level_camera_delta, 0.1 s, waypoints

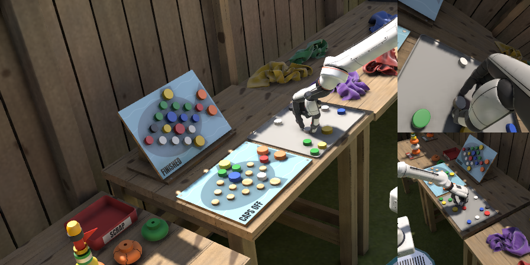R 264 916 1625, 0 100 1, -51 -1 86, 21, tips 21 37 176, 22 97 178, 8 62 105, -14 57 94, -30 55 85. Base. Camera 1764, -8 47 88, 99 16 0

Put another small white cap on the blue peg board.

R500504500500500500499t500500500i500499500m500500500r500500498l500500500 B500500500
